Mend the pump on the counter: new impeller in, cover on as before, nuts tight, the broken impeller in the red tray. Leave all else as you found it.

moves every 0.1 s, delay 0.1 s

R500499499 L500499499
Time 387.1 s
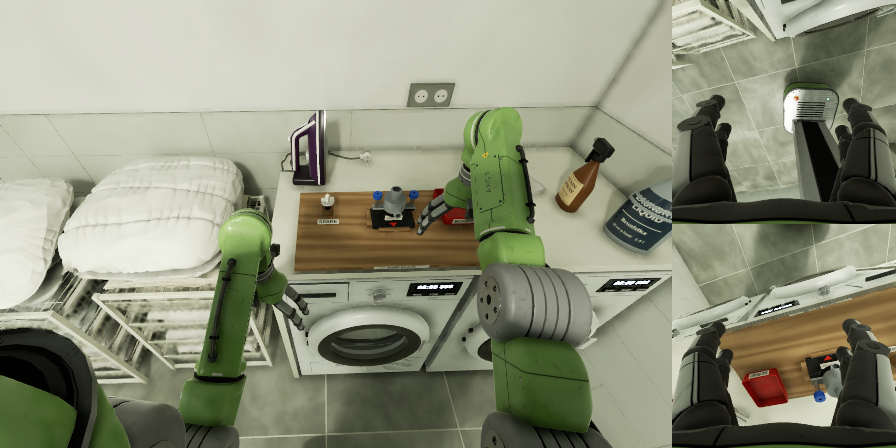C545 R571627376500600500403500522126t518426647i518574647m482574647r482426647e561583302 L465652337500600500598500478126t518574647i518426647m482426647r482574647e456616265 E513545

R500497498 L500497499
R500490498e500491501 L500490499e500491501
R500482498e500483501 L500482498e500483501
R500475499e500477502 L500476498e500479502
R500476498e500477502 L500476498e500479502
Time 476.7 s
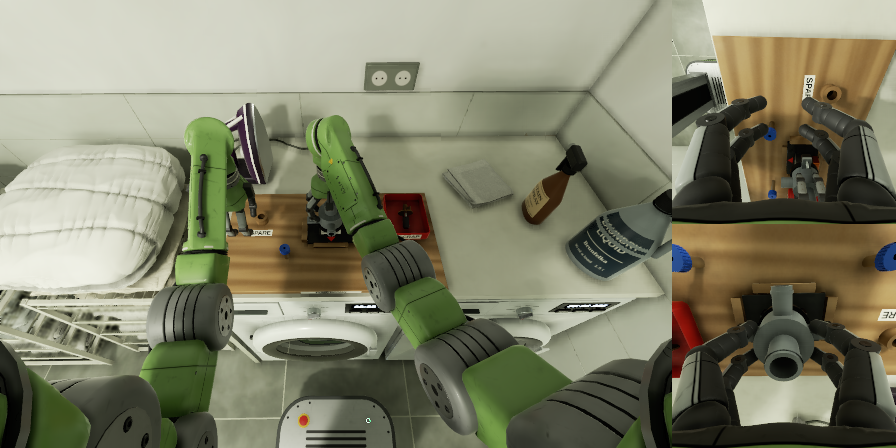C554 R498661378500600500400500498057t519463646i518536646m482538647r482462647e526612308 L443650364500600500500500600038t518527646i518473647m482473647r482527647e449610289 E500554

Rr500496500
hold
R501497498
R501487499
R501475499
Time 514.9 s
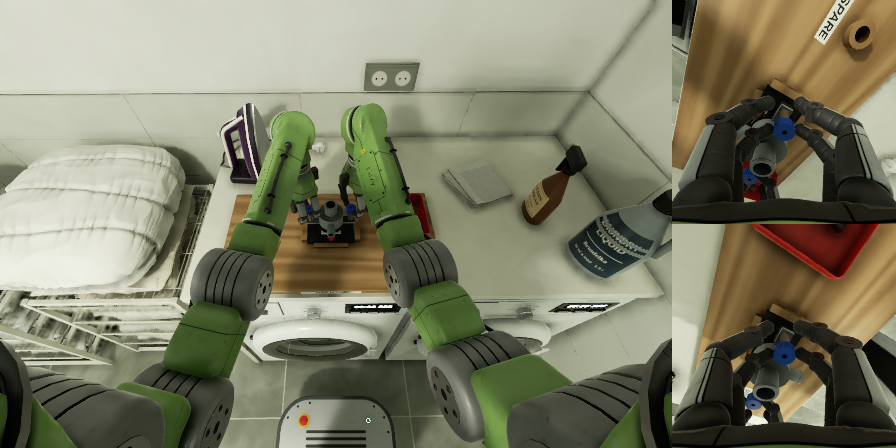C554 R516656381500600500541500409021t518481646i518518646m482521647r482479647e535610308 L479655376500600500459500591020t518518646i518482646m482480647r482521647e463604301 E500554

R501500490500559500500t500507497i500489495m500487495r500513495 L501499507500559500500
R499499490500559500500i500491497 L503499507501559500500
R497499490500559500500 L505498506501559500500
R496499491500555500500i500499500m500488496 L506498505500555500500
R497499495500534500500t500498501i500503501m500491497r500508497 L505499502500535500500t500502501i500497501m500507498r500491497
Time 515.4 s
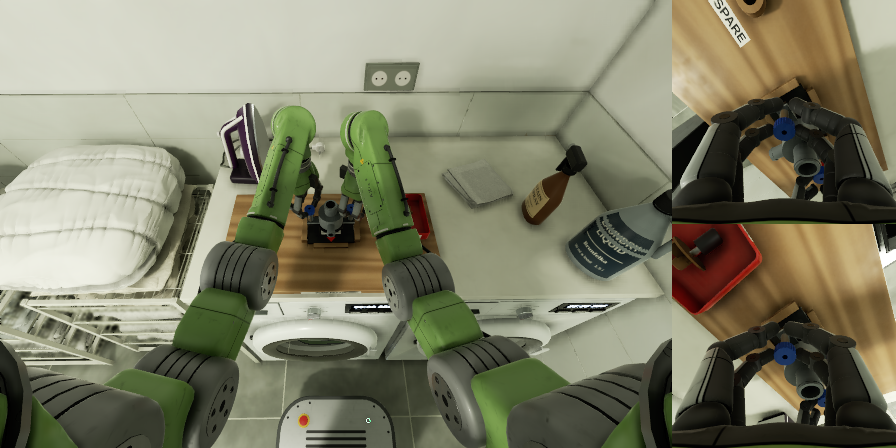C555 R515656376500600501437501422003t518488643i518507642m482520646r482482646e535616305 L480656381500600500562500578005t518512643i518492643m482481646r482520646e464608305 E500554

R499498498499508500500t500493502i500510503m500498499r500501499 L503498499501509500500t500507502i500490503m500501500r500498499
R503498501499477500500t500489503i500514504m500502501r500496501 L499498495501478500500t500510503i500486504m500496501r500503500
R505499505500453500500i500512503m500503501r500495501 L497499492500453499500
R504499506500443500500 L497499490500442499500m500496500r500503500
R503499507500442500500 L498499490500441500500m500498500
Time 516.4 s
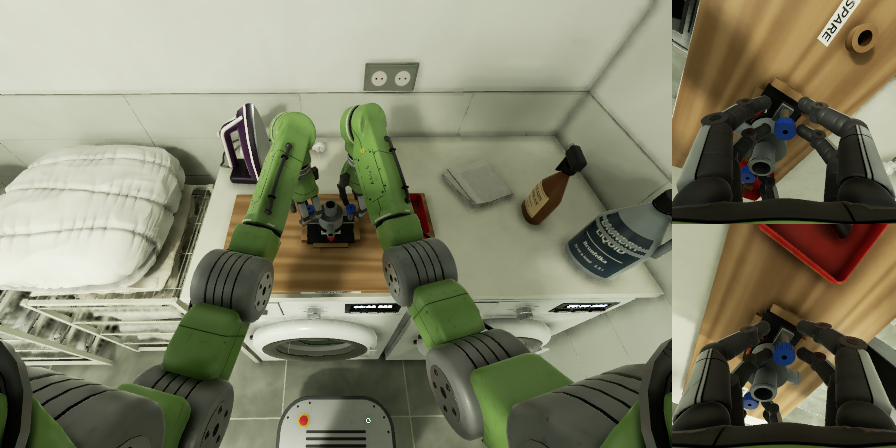C554 R515656382500600500563500422029t518477647i518522646m482523647r482477647e534610308 L480655375500600500437500578029t518523646i518478647m482477647r482524646e463604300 E500554

R499498500501492500500i500496500 L501500498500492500500r500496500
R502499495501523500500t500502499i500496499m500495498r500505498 L498500501500523500500t500499499i500502499m500502499r500498499
R504500492500547501500t500504498i500492497m500490496r500509496 L496500504500546500500t500497499i500505498m500505498r500493498
R505499491500557501500t500507497i500489496m500486494r500513495 L496499506500557500500t500494497i500510496m500510496r500488496
R503499490500558500500t500506498 L498498507500558500500t500493498i500510496m500511496r500487496
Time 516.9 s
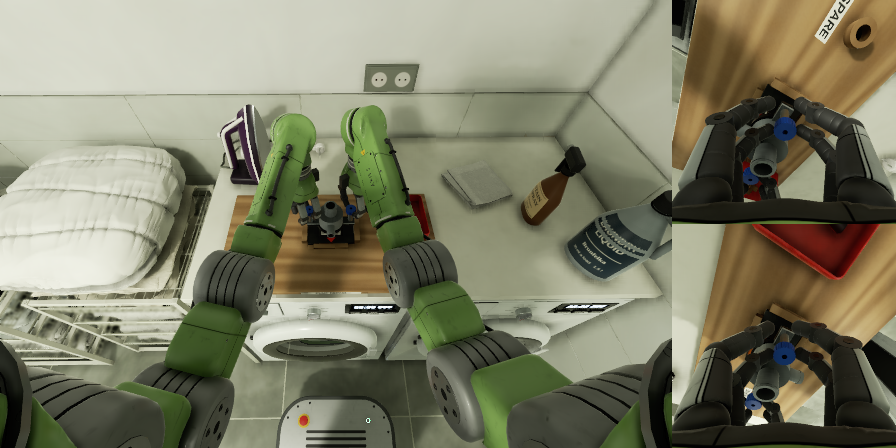C554 R516657381500600500541500409015t518484645i518515645m482520647r482481646e535611308 L480657376500600500459500591017t518517646i518484645m482481646r482521646e463606301 E500554

R501499490500559500500 L500498507500559500500t500494498i500509497m500512496r500486496
R499499490500559500500 L502499507501559500500
R497498491500559500500 L504499507501559500500i500502500
R496498492499555500500t500490503i500513504m500502500r500498501 L505498505500555500500
R497499495499534500500t500489503i500515504m500504500r500495501 L504499503500535500500t500503501i500496502m500508498r500491497
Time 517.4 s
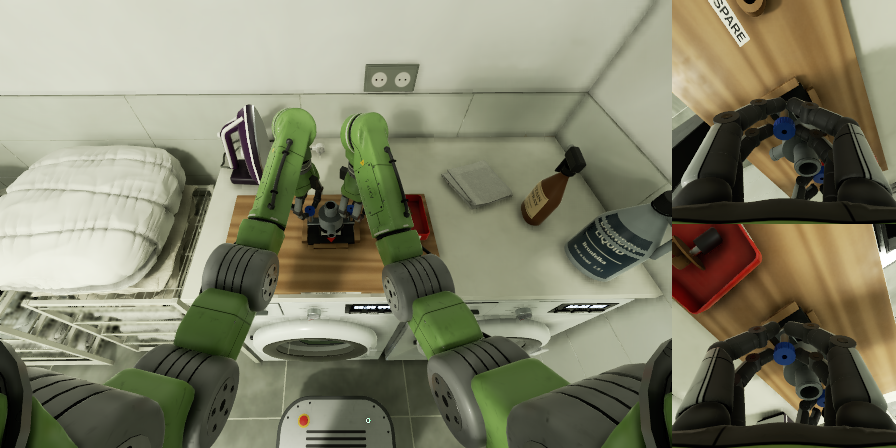C554 R515657376500600501438501422004t518488644i518508642m482519646r482481646e535617304 L480657381500600500562500578000t518510643i518494642m482481646r482520646e464609306 E500554

R499499498500508500500m500504500 L502499500500509500500t500508502i500489503m500501499r500498499
R503499501500478500500m500503500r500496500 L499498495500478500500t500512503i500484504m500497500r500503500
R505499504500454500500m500501500r500499499 L496499492501453500500m500497500r500504500
R504499506500443500500t500499500r500501500 L496499490501442500500m500497501
R502499507500441500500m500499500r500501500 L497499490500441500500m500498501
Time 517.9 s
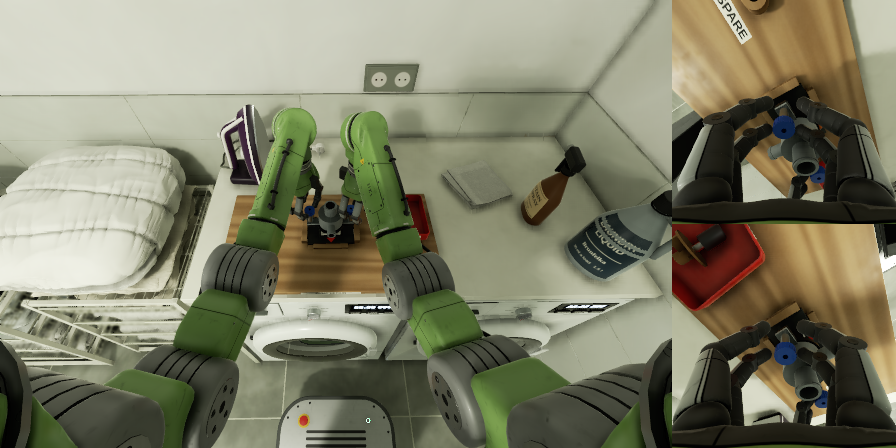C554 R516657377500600500459500409029t518478647i518522646m482524646r482477646e535616305 L480656379500600501541500591026t518522646i518479646m482478646r482522646e464609305 E500554

R501499508500441500500 L499500490500441500500
R499499508500441500500 L501500490500441500500
R497498507501441500500 L504499491500441499500
R496499505501446500500t500503500i500498500m500498500r500503500 L505499492500446500500t500498500i500502500m500504499r500498500
R497499502501466500500t500505500i500496500m500496500r500505500 L503499494499466500500t500496500i500504500m500506499r500496500
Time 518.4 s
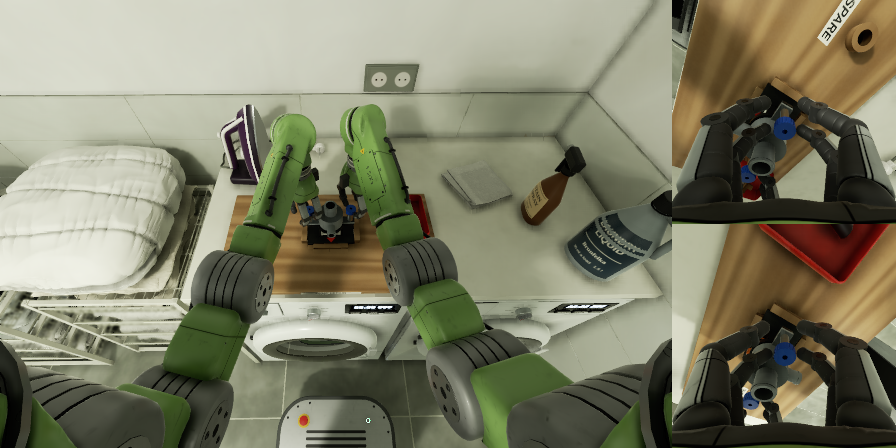C554 R515657382500600500563500422029t518477646i518522646m482523646r482477647e534610308 L480656375500600501437499578029t518522646i518478646m482477647r482524646e463605300 E500554

R499498499500491501500i500496500m500496500r500505500 L500499497499492500500t500496500i500504500m500505500
R502499496500522501500t500501500i500499500m500499500r500501500 L498499502500523500500t500499499i500503499m500503499r500497499
R505500493500547500500t500502499i500496499m500495499r500506498 L496500505500546500500t500497498i500506497m500507497r500492497
R505500490500558500500t500505498i500491497m500490497r500511496 L496500506500557500500t500494498i500510496m500511496r500487496
R503499490500559500500t500507497i500489496m500487495r500513495 L498499507500558500500t500494498i500509497
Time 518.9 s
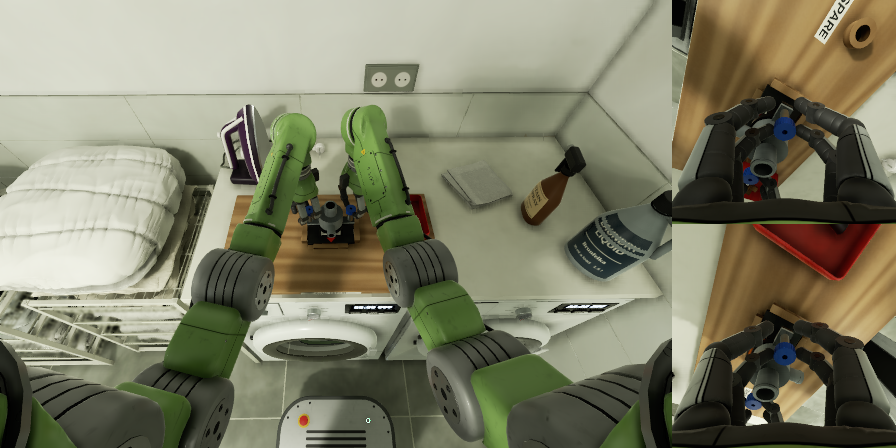C554 R516657381500600500541500409020t518482646i518518646m482521647r482480647e535610308 L479657376500600500459500591017t518518645i518484645m482482646r482521646e463605301 E500554

R501499490500559500500e500505500 L500499507500559500500e501510512
R499499490500559500500 L502499507500559500500
R497499490500558500500m500488496 L504499507501559500500
R495499492500554500500 L505499506501555499500i500499500
R497499495499535500500t500498501i500504501m500492497r500508497 L504499502500535500500t500503501i500496501m500507498r500493498
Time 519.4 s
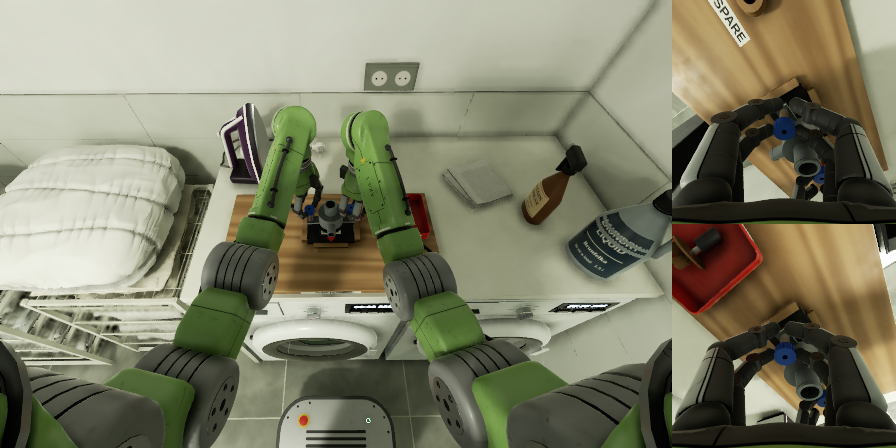C554 R515656376500600501438501422004t518488643i518508642m482520646r482482646e535615304 L480656381500600500562500578005t518513643i518491642m482481646r482520646e464608306 E500554

R499499498499509500500t500493502i500510503m500498499r500501499 L502499499500509500500t500507502i500490503m500501499r500499499
R502499502500477500500t500489503i500514504m500502501r500496501e500499505 L499499496500478500500t500509503i500487504m500496501r500502501
R504498504500453500500m500502501r500495501 L496499492501453500500t500507502m500496501r500503501
R505499506500443500500m500502501r500496501 L496499490501442500500t500504501r500503501
R503499507500442500500r500498500 L497499490500441500500
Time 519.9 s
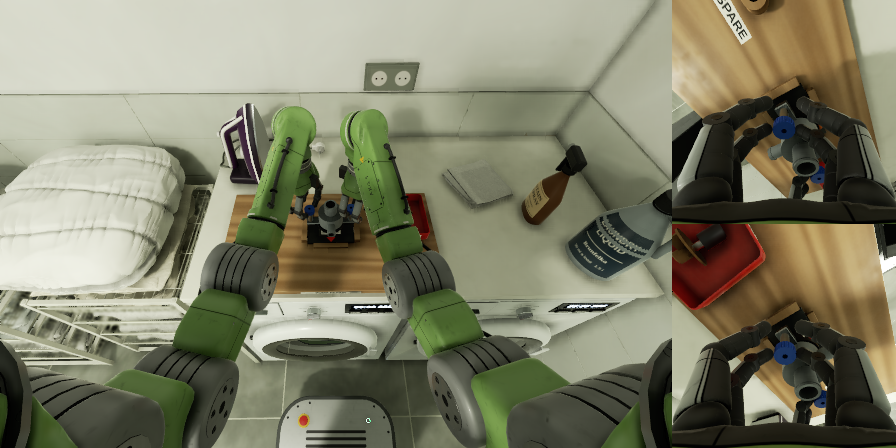C555 R515656377500600500460500408027t518478646i518521646m482522647r482478647e535615305 L480656379500600501541500591027t518522646i518479646m482478647r482522647e464608305 E500554

R501499507501441500500 L499499490499441500500
R499499507501441500500 L502500490500441500500
R497499507500441500500 L504500490500441500500
R495498506500445500500 L504499492500445500500
R497499502500466500500 L503499495500466500500r500499500
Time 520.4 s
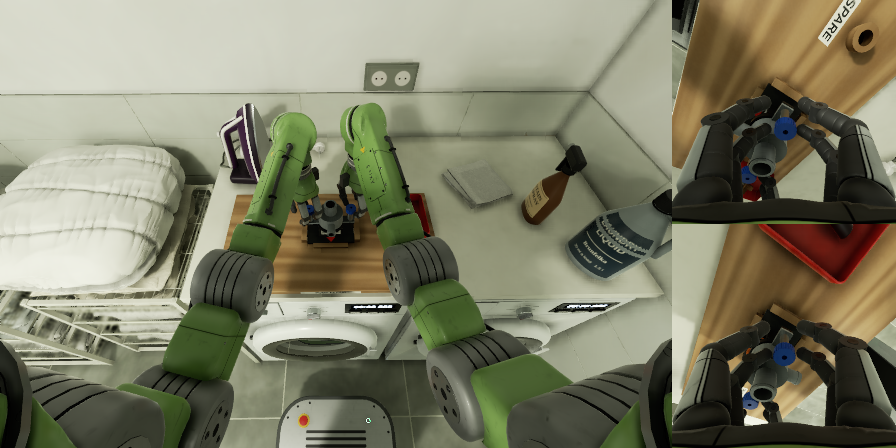C554 R515656382500600500563499423029t518477646i518522646m482523647r482477647e534609308 L480656375500600500437500578029t518523646i518478647m482477647r482524647e463604300 E500554

R499499500 L501499497500488500500
hold
hold
Rt500503500i500498500m500496499r500503500 Lt500498500i500503500m500504500r500496500
R501499498501504500500t500505500i500496500m500494499r500505500 L500500500500504500500t500495500i500505500m500505500r500494500
R503499496501524500500i500496500m500494500 L498500502500524500500r500498500
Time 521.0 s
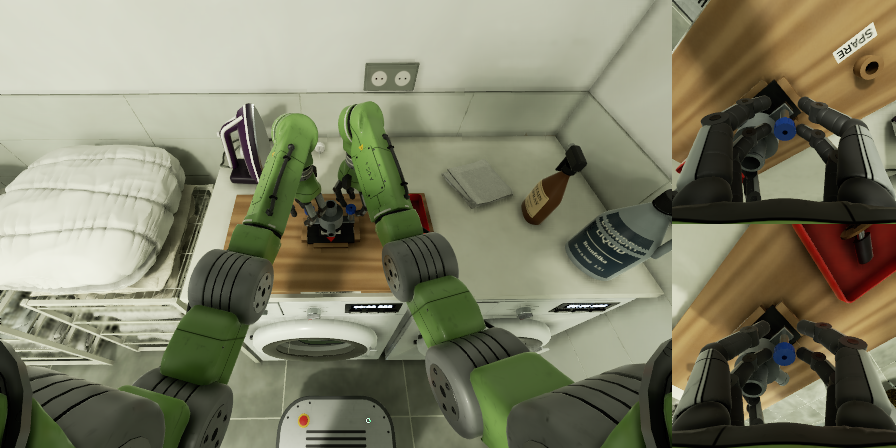C554 R514656383500600500577499436029t518478646i518522646m482523647r482477647e534607309 L481656374500600500423500563028t518522646i518478647m482477647r482523647e463603299 E500554

R504499493500546501500t500504500i500496500m500501500r500505500 L496499504500546500500t500499499i500502499m500503498r500496498
R504500491500557501500t500501500m500496499r500503499 L497499506500557500500t500497499i500506498m500508497r500491497
R503500490500559500500t500504498i500494498m500491497r500508497 L498499507500559500500t500494498i500510496m500513495r500485495
R501500490499559500500t500507497i500489496m500485495r500513495 L500499507500559500500t500494498
R498499490499559500500i500490496m500485495e500503501 L502499507500559500500e502509512
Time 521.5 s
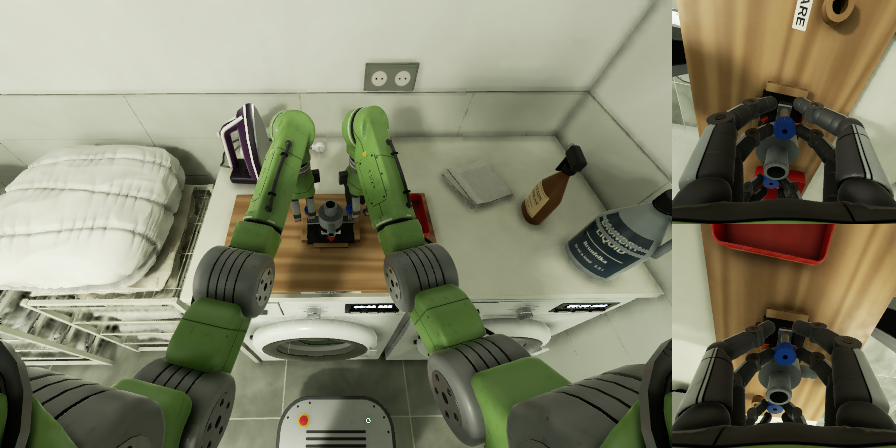C554 R516656380500600501509501400017t518484646i518517646m482521647r482481646e535612306 L479656377500600500491500600014t518516645i518486645m482482646r482520647e463605302 E500554

R496499490500558500500 L504499507501559500500r500487495
R495499491500554500500i500498499m500486495 L505499506501555500500
R496499495500534500500t500497500i500503501m500490496r500508497 L504499503500535500500t500503501i500497501m500508497r500491497
R499499499500509500500t500492502i500510503m500498499r500501499 L501499500500509500500t500507502i500490503m500501499r500498499
R502499502500478500500t500488503i500515504m500502500r500496500 L498499496500477500500t500510502i500486504m500497500r500503500
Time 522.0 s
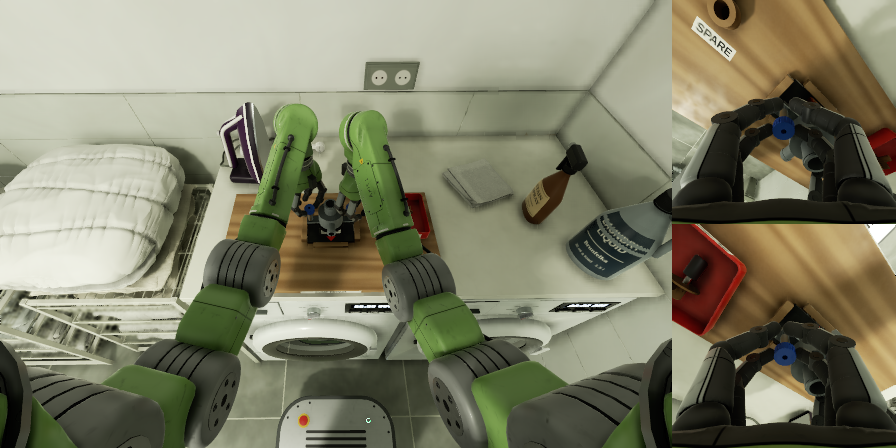C554 R515655376500600500424500435002t518489644i518508642m482520647r482482646e535616304 L481655381500600500576500565006t518513644i518491643m482481646r482519646e465608307 E500554

R504499505500453500500m500503500r500495500e501494507 L496499492500453500500t500508502m500497500r500504500
R504499507500442500500r500496501 L496499490501443500500t500504501m500497500
R503499507500441500500 L497499490501441500500m500498500r500502500
R501499507500442500500 L499499490500441500500
R499498507501441500500t500503500i500498500m500497500r500503500 L502499490500441500500t500497500i500503500m500502500r500498500
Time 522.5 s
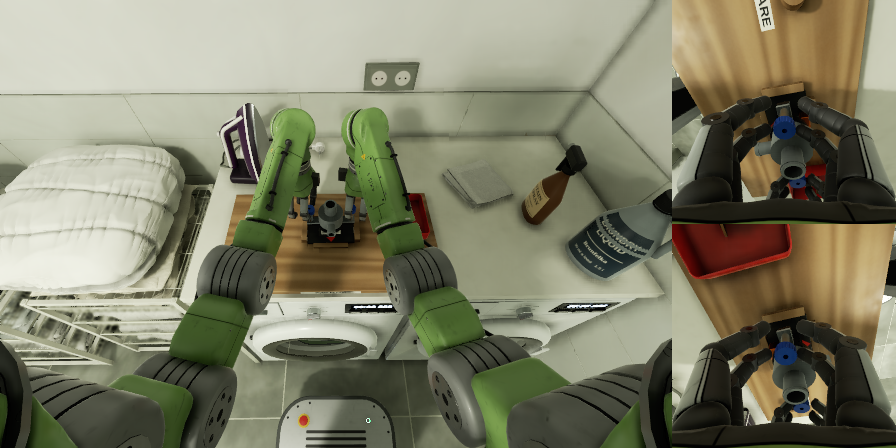C554 R516656379500600500492500400029t518478646i518522646m482523647r482476647e535613306 L479656378500600501509499600029t518523646i518478647m482477646r482523646e463606303 E500554

R497499507501441500500t500505500i500496500m500495500r500505500 L504500491500442500500t500495500i500505500m500504500r500496500
R496499506501445500500i500496500r500505500 L504500492500445499500m500504500
R497499502500466500500t500504500i500496500m500499500r500505500 L503499494500466499500t500496500i500504500m500504500r500501500
R499498499500492500500t500502499i500497499m500496498r500504498 L501499497499492500500m500504500
R502499496501523500500t500504498i500493498m500491497r500509497 L498499501499523500500t500498499i500503499m500503499r500495499
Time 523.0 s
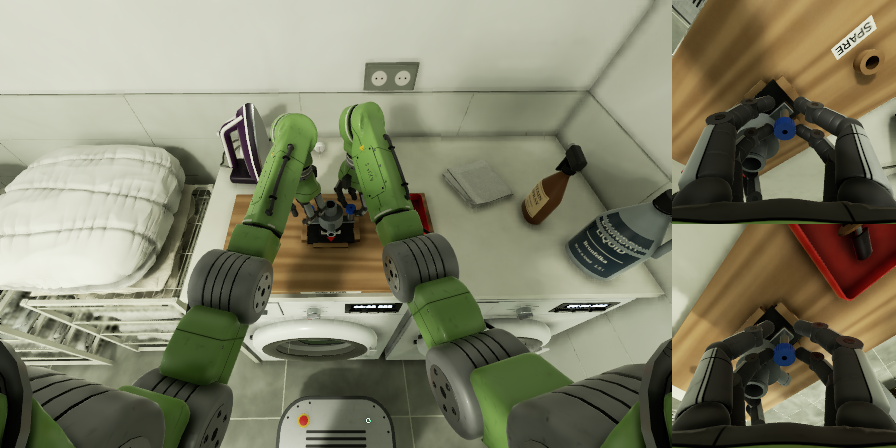C554 R514656383500600500576500435020t518483646i518518646m482521647r482480647e534607309 L481655374500600501424500565019t518518646i518482647m482480646r482522647e463603299 E500554

R505499493501546500500t500507497i500489496m500486495r500514495 L496499505500546500500t500495498i500508497m500507497r500489497
R505499490500557500500e502505499 L496499506500556500500t500493497i500512495m500512495r500485495e500511511
R503499490500559500500 L497499507500559500500r500486496
R500499490500559500500i500498499 L500499507501559500500m500511496
R498498490500559500500 L502499507501559500500i500502499r500487496
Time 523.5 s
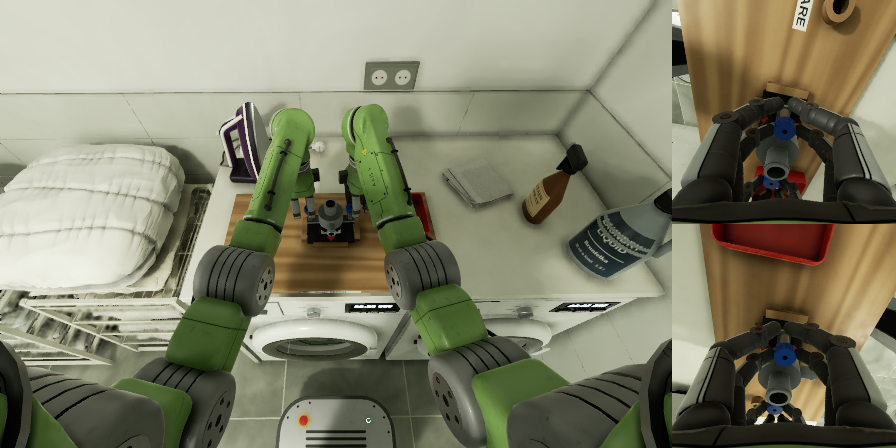C554 R516655379500600500509500400002t518490644i518507643m482520646r482482646e535610306 L479655377500600499491501600001t518510644i518493642m482482646r482520646e463605303 E500554

R496498490500559500500 L504499507500559500500
R495499492500555501500t500499500i500501500 L505499506500555500500i500500501
R496499495500535501500t500496501i500504502m500491497r500508497 L504499503501535500500t500503501i500496502m500508498r500491497
R499498499500508500500t500491502i500511503m500498499r500501499 L501499499501509500500t500509502i500488503m500501499r500498499
R502498502500477500500t500489503i500515504m500502500r500496500 L498499496500477500500t500512503i500484504m500497501r500503501
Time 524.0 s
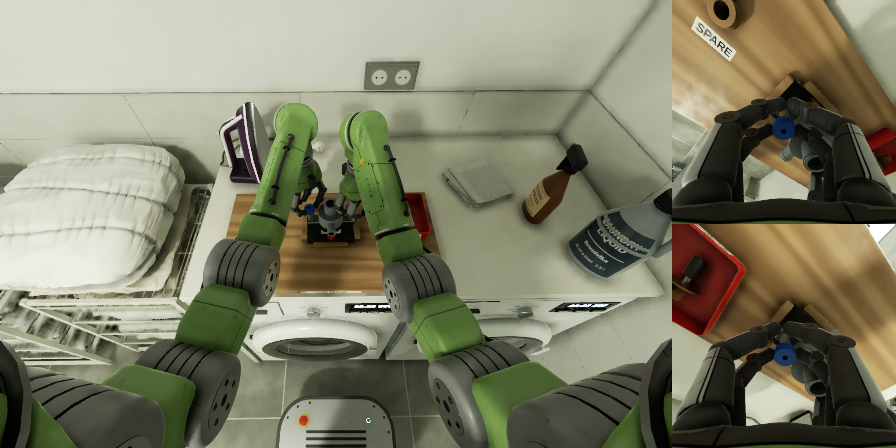C554 R515655376500600500424500435003t518489644i518508643m482520646r482482646e535616304 L481655381500600500576500565000t518510644i518494643m482481646r482519646e465608307 E500554

R504498505500453500500t500491502m500503500r500495500e501493506 L496499493500453500500t500510502i500486503m500496500r500503500
R504499507500443500500e501492508 L496499491500443500500m500497501r500503501e498496497
R503500507500441500500m500501500e501496505 L498500490500441500500m500498500r500502500e497496492
R501500507500441500500 L500500489500441500500r500501500
R499499507500441500500 L501499489500441500500t500498500i500503500m500503500r500497500
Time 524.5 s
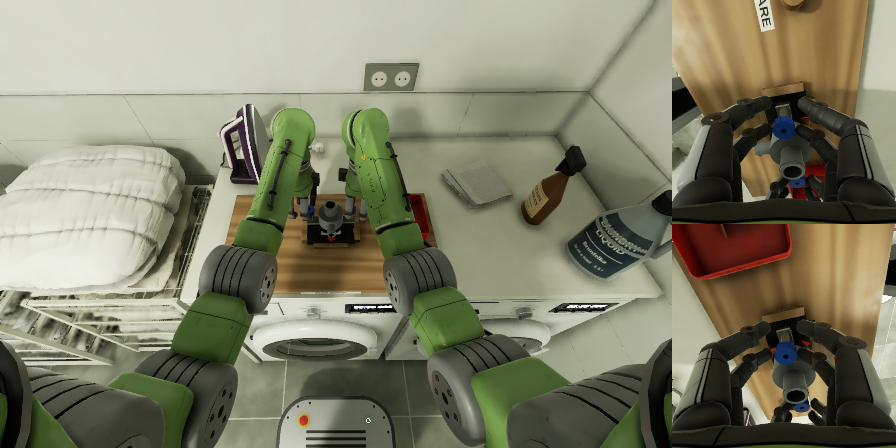C554 R516657379500600500492500400029t518477646i518522646m482523646r482477646e535614306 L479656378500600500509500600029t518523646i518478646m482477647r482523647e463608304 E500554

R497498507501442500500r500501500 L503499490500441500500t500496500i500505500m500505500r500495500
R495498506501445500500 L505499492500445500500t500496500m500505500r500495500
R497498503501465500500 L503499495500466500500t500496500i500504500m500505500r500500499
R499500499 L501499497500492500500t500499499i500502499m500503499r500495498
L498499501500522500500t500496499i500506498m500507498r500490497
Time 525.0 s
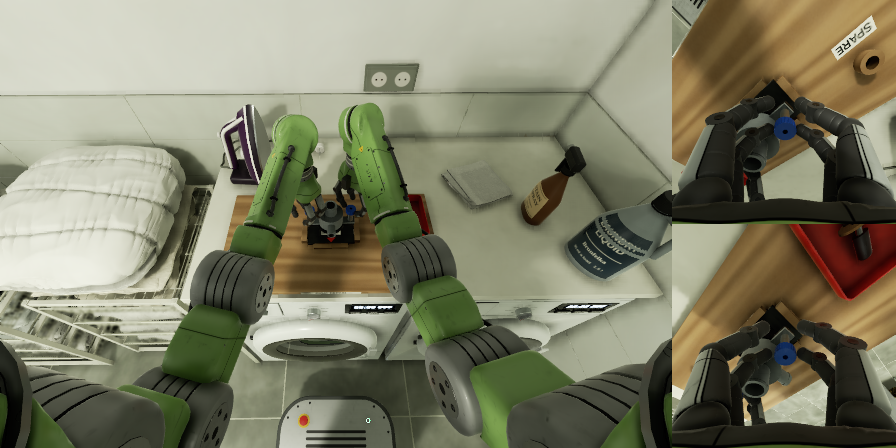C554 R514657383500600500577500436029t518477646i518523646m482523646r482477646e534609309 L481657374500600500424500565020t518518646i518482646m482481647r482522647e463604299 E500554

L496499505500546500500t500494497i500511496m500512495r500485495
R500499499500500500500 L496499507500557500500t500494498i500510496m500512495r500484495
R501499499 L498499507500559500500
L500499508500559500500
R501499498 L503499507500559500500i500501500
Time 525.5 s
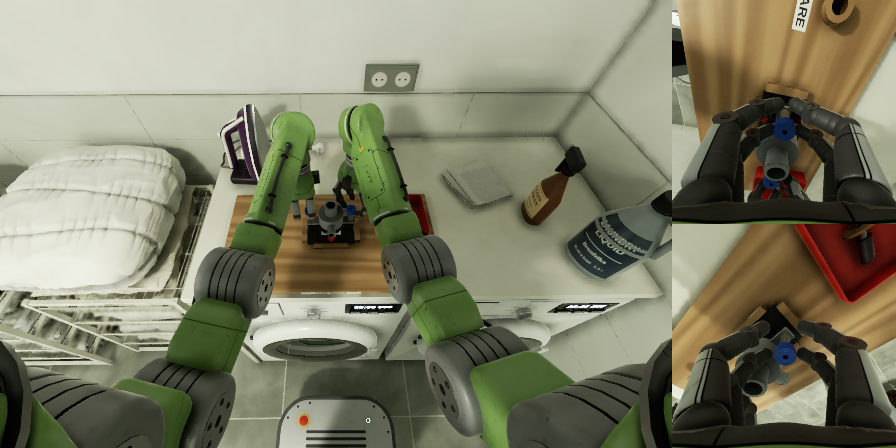C554 R514657383500600500578500437029t518477646i518523646m482523646r482477646e534609309 L479657377500600500491500600003t518512644i518493642m482482646r482520646e463606303 E500554

L505498506501559500500
L506499505501555500500i500500501r500487496
L504498502500535500500t500503501i500496502m500509497r500491497
L502498499500509500500t500508502i500489503m500501499r500498499
L499499495501478500500t500511503i500485504m500496500r500503500
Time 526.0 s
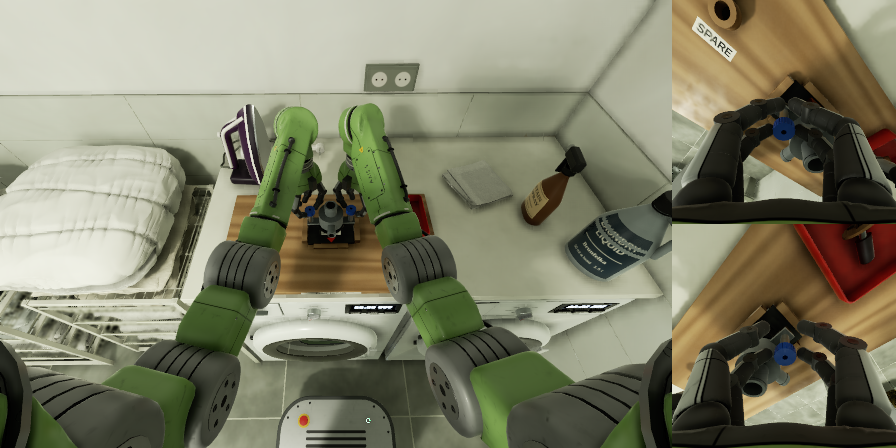C555 R514657382500600500577500437029t518477646i518523646m482523646r482477646e534609309 L481657381500600500576500565003t518512644i518493643m482481646r482520646e465609307 E500554

Re500500502 L497499492501453500500i500487503r500503500e497500495
L496499490500443499500m500497500r500504500
L497499490500442499500m500499500r500502500
L499499490500441500500
L502500491499441500500
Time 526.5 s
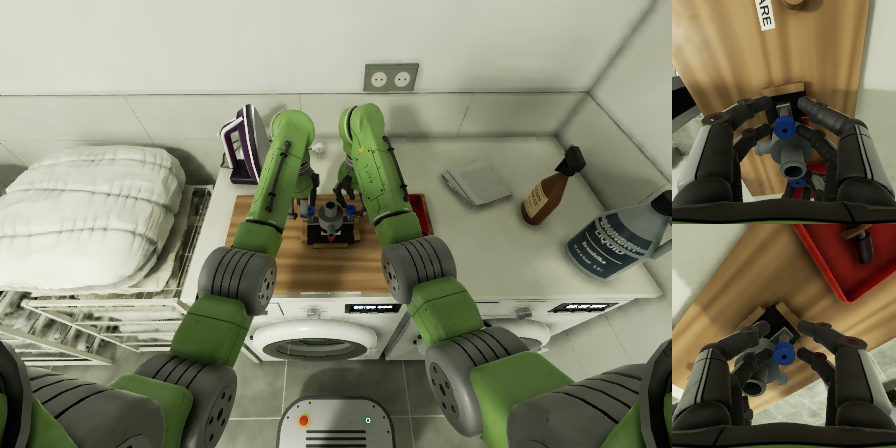C554 R514657383500600500577500437029t518477646i518523646m482523646r482477646e534609309 L479656378500600501509499600029t518523647i518478647m482477646r482523646e463608303 E500554

L504500491499441500500
L505499492500445500500
L503499494500466500500
L501499497500488500500
L500499499500498500500
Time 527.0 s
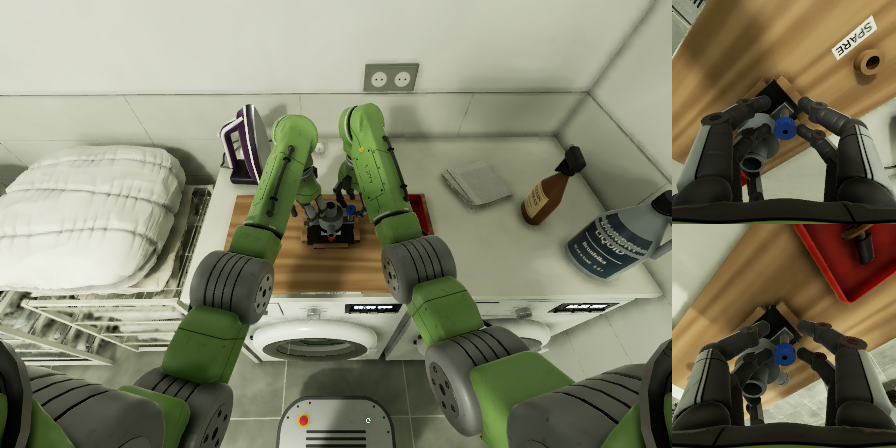C554 R514657383500600500577500437029t518477646i518523646m482523646r482477646e534609309 L481656374500600500424500565029t518523647i518477647m482477646r482524646e463604299 E500554

Lr500499500
R501499498500504500500t500502500i500498500m500498500r500502500 L499499499500504500500t500497500i500503500m500502500r500498500
R503499495500525500500t500504500i500495500m500495500r500505500 L497499502500525500500t500495500i500505500m500504500r500495500
R505499493500542500500t500504500e502503497 L496499504500543500500t500494500i500505500
R503499494500532500500t500504500i500495500m500495500r500505500e502501499 L497499503500533500500t500495500i500505500m500504500r500495500
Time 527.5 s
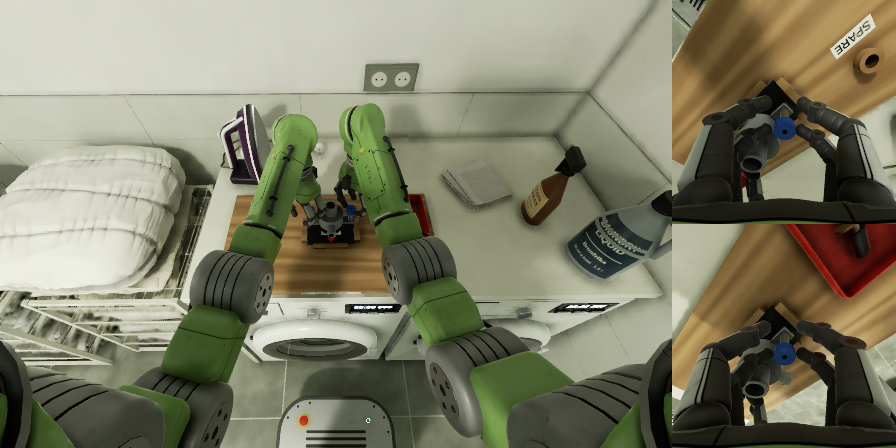C554 R515657382500600500567500425026t518479646i518521646m482522646r482479646e534610308 L480656375500600500433500574024t518520647i518480647m482478646r482522647e463604300 E500554

Rt500504500i500496500m500501500r500499500e500500501 Lt500496500i500504500m500504500r500501500
R500499498500502500500t500501500i500499500m500497499r500503499 Lt500498499i500504499m500504499r500495499
Rt500503499i500494498m500492497r500509497 Lt500495497i500509496m500510496r500489496
Rt500506497i500489495m500485495r500515495 Lt500491496i500514494m500516494r500482494
R501499499500502500500t500509496i500486494m500482494r500518493 L500499499500502500500t500492496m500516494r500482493
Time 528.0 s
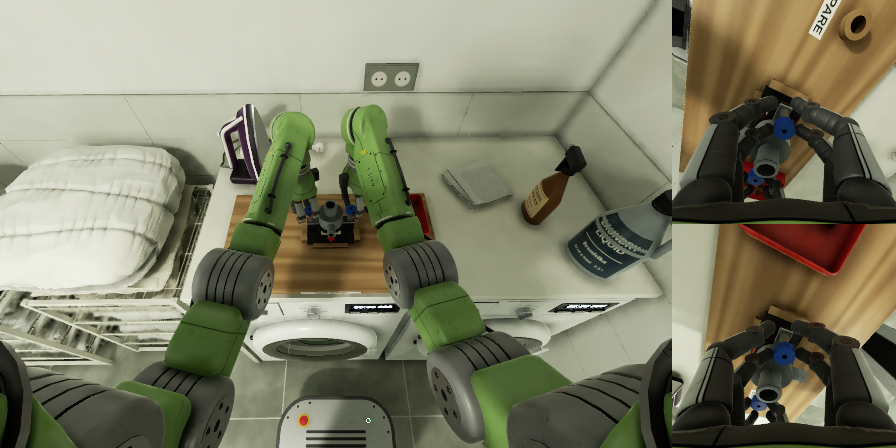C554 R516656381500600500543500410016t518484646i518515646m482520647r482480647e535611307 L479656376500600500457500590011t518514646i518487646m482481646r482521647e463605301 E500554

R501499497500512500500 L499499500500512500500t500495498
R501499495500523500500t500503499i500495498m500483494 L499499501500523500500t500501500i500499500m500511496r500487495
R501499494500528500500 L499499503500528500500t500506503i500492503m500503499r500495499
R501499494500529500500t500495502i500507503m500492498r500508498 L500499503501530500500t500506502
R500500494500530500500t500493503i500509504m500495499r500505499 L500499503501530500500t500501500i500499500m500509497r500490496
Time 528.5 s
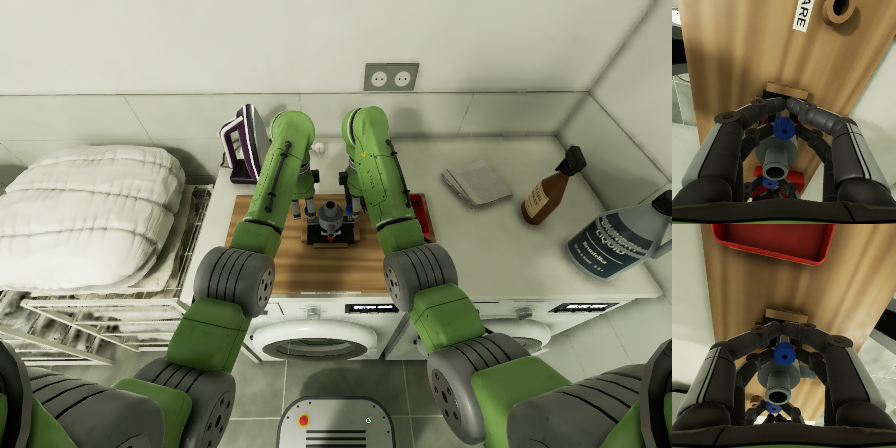C554 R516656380500600500516500401000t518491643i518504641m482519646r482481646e535612307 L479656377500600500484500599001t518510644i518493643m482481646r482520646e463606302 E500554

R500500494500529500500t500496502i500506503m500492498r500507498 L500500503500529500500t500493497i500509496m500516494r500483494
R499500494500529500500t500503499i500496498m500486495r500514495 L501500503500529500500
R499500495500527500500t500507497i500491496m500483494r500517494 L502500503500528500500
R499500496500517500500t500502498i500497498m500487495r500512495 L501500501500518500500t500502500i500499500m500511496r500488496
Rt500493502i500509503m500496499r500503499 Lt500509502i500489503m500502499r500497499
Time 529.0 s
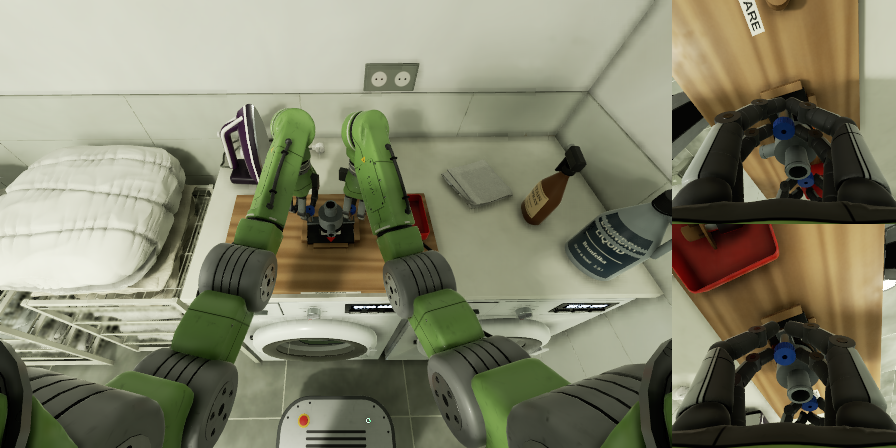C554 R516656377500600500463500407001t518489644i518507643m482520647r482481646e535615305 L479656380500600500537500593000t518508643i518495642m482481646r482519646e464607305 E500554

R500500499500501500500t500487503i500517505m500502500r500497500 Lt500514503i500483504m500496500r500503500
R500500500500496500500i500516504m500503500r500496500 L500499498500496500500t500512503i500484504m500496501r500503500
R501499503500476500500m500503500 L499498495500476500500m500496501r500503500
R502498506500454500500t500502500i500497500m500501500r500502500 L499498492501454500500t500498501i500501501m500501501r500498500
R501497507500443500500t500504500i500495500r500504500 L500498490501443500500t500495500m500504500r500496500
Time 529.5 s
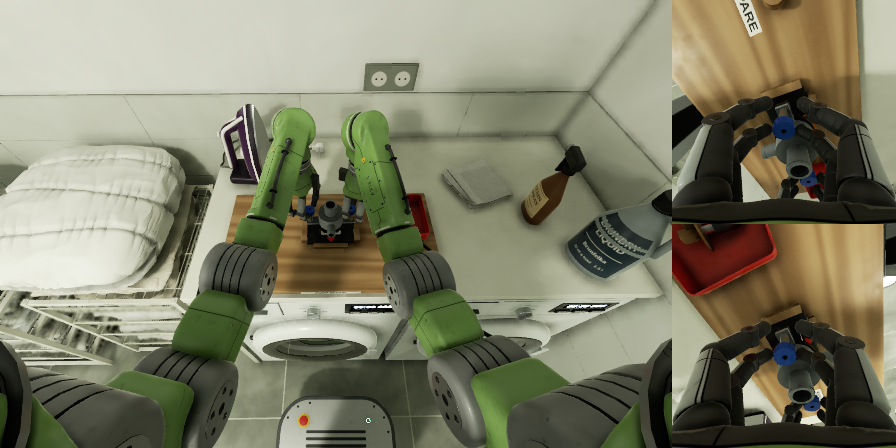C554 R516657378500600500472500404028t518478646i518522647m482523647r482477646e535615305 L479656379500600500529500596027t518522646i518479646m482477646r482523646e463607305 E500554

R499498506500446500500 L501499490500446500500t500495500m500505500
R499498503501466500500t500504500i500496500r500505500 L501499493499466500500t500495500i500505500m500505500r500501500
R500499500501488500500t500504500r500499500 L500499497499488500500t500499500i500501500m500501500r500499500
Rt500501500i500497499m500496499r500504499 L500499499500498500500t500497499i500505498m500506498r500493498
Rt500503498i500492497m500490497r500510496 Lt500494497i500510496m500512496r500486496
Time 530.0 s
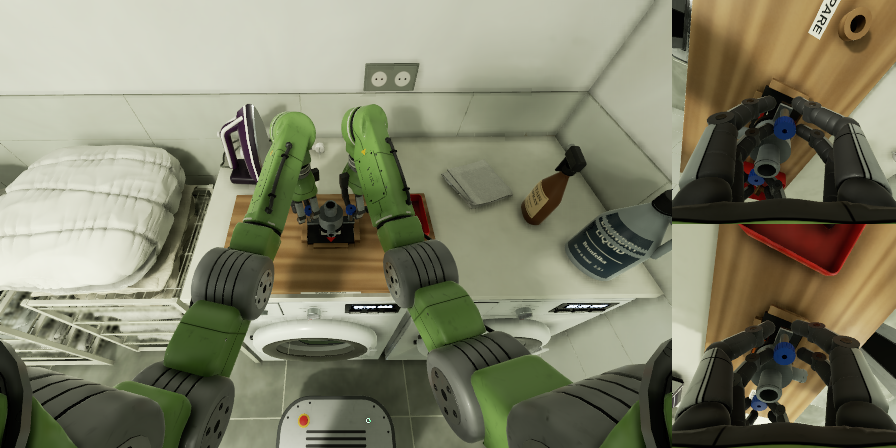C554 R516656381500600500543500410016t518484646i518515647m482523647r482480647e535610308 L480656376500600500458500591016t518516647i518484646m482481647r482522647e463604301 E500554

Rt500507497i500487494m500485495r500516494 Lt500490496i500514494m500517493r500482494
R500499498500502500500t500508497i500487495m500485495r500517494 L500499499500502500500r500483494
R501499497500512500500 L499499500500512500500t500496498
R501499495500523500500t500502499i500497499r500516494 L499499501500523500500t500501500i500499501m500512496r500488496
R501499494500528500500t500496501i500506502m500495499r500507498e500501500 L499499503500528500500t500507503i500492504m500504499r500496499e500507507
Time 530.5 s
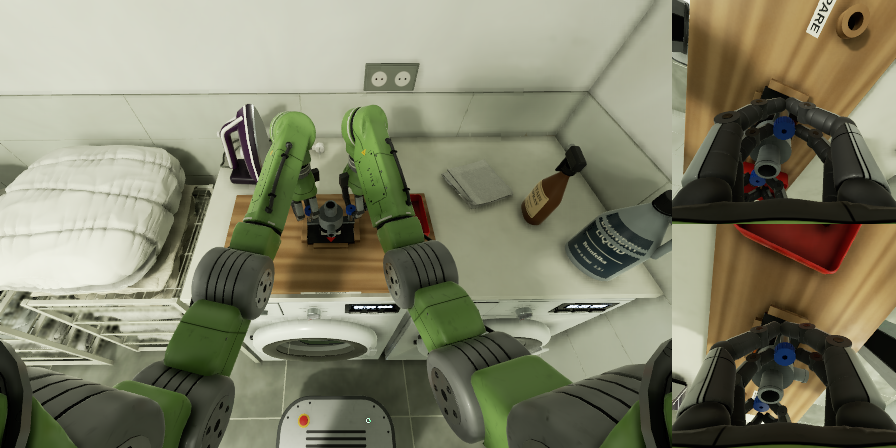C555 R516656381500600500536500407000t518490644i518503642m482520646r482482646e535611307 L479656376500600500464500593000t518508643i518495642m482481646r482520646e463605301 E500554

R501499494500529500500t500494502i500509503m500498500r500504499e500504498 L500500503500529500500t500506503e501505506
R500500494500530500500t500496501i500506502m500495498r500506498 L501500503500530500500t500501500i500499500m500510496r500489496
R500500494500530500500t500503499i500496499m500488496r500512496 L500500503500530500500t500493497i500509496m500516494r500482494
R499500494500529500500t500507497i500491496m500484494r500516494 L500500503500529500500
R498500495500527500500t500506498 L500499503501527500500i500506497r500484494
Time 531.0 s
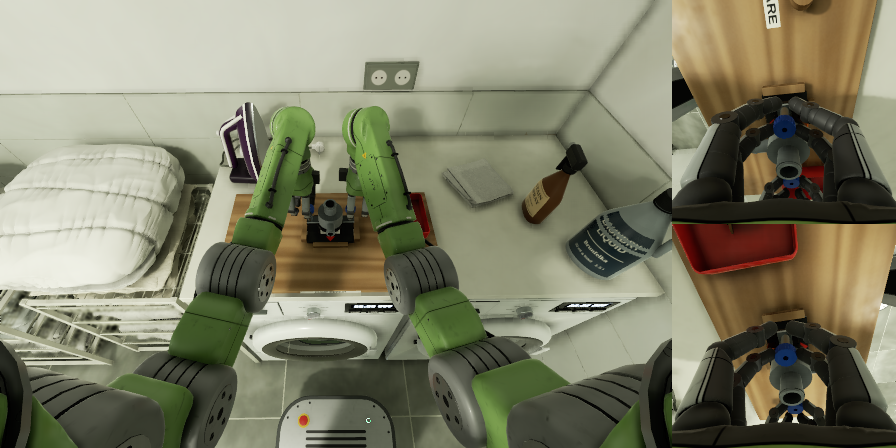C554 R516655378500600500482500402007t518486645i518509644m482521646r482482646e535613306 L479655379500600500518500598003t518511644i518492643m482482646r482520646e463606304 E500554

R498499497500517500500t500498500i500501500m500489497r500509497 L499500501501518500500t500503500i500497500m500509496r500489496
Rt500489503i500514504m500498500r500498500 Lt500512502i500486503m500499499r500500499
R499499499500501500500t500484504i500522505m500505501r500491501 Lt500518503i500480504m500492500r500507500
Rt500486503i500520504m500506501r500490501 Lt500515503i500482504m500491501r500507500
Rt500492501m500506500r500491501 L499499499m500492501r500507500
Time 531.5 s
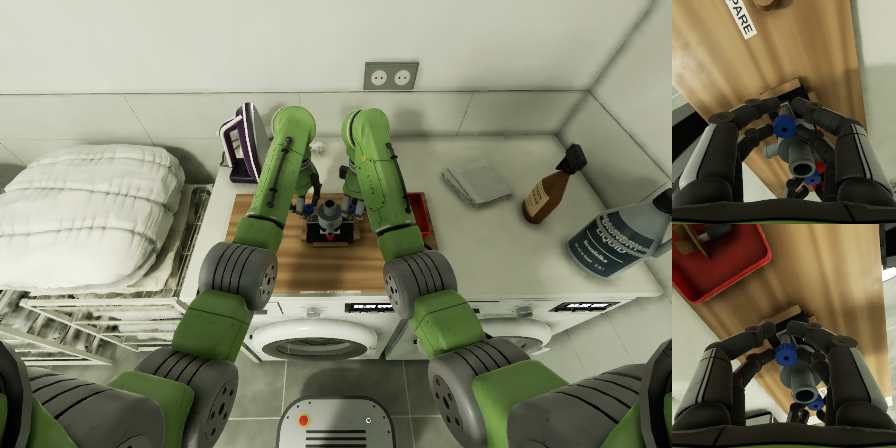C554 R516655377500600500458500409018t518481646i518515645m482523647r482481646e535614305 L479655380500600500543500590018t518519645i518484644m482480645r482522646e463607305 E500554

Rm500503500r500496500 Lm500496501r500503500
hold
Rm500499500
hold
hold
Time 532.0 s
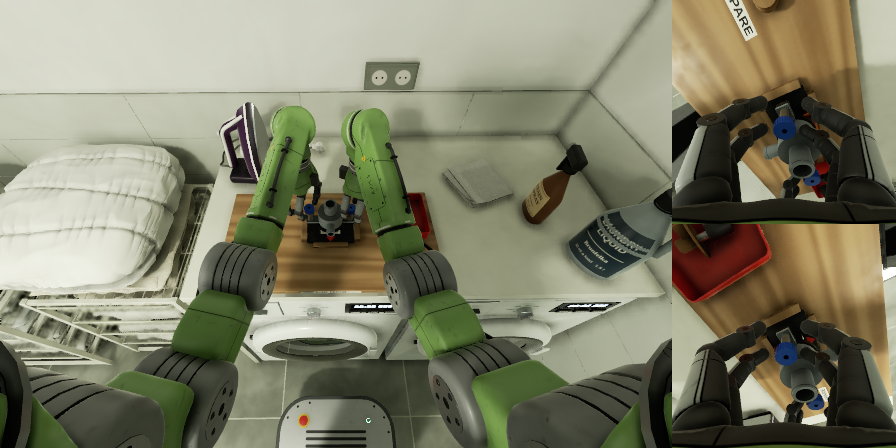C554 R516655377500600500458500409038t518473647i518527647m482527647r482473647e535614305 L479655380500600500543500590037t518527647i518474647m482472647r482528646e464607305 E500554

R500491500500497500500t500497500i500503500m500502500r500497500 L500491498500497500500t500503500i500497500m500498500r500502500
R501481500500493500500t500496500i500504500m500504500r500496500 L499481498500492500500t500504500i500495500m500497500r500503500
R504469500500488500500 L497469497500488500500i500496500m500497500
R509463500500485500500 L492463496500485500500
R523464501500484500500 L478465496500484500500
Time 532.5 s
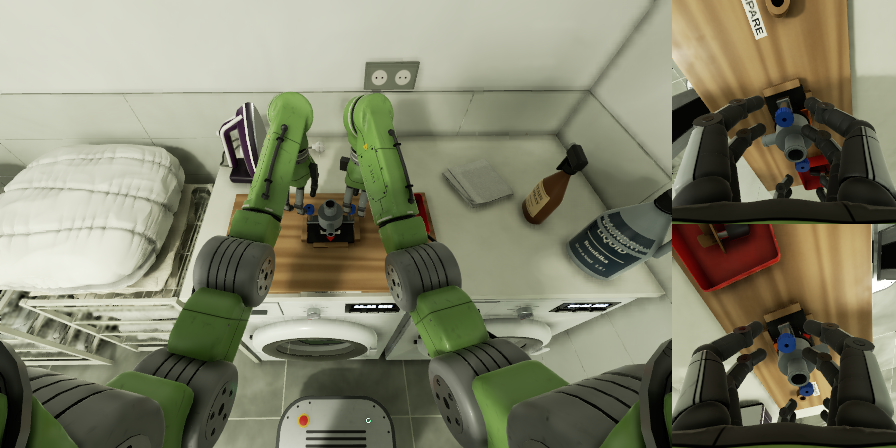C555 R517646378500600500470500405045t518469647i518530647m482530647r482470647e535609306 L479646379500600501530499595045t518530647i518470647m482470647r482530646e464602305 E500554

R536472501500483499500 L464472496499483500500
R540480501500483499500 L460480497499483500500
R537486501500485500500 L463486498500485500500
R531490501500491500500 L470490499500491500500
R524492500 L477492499
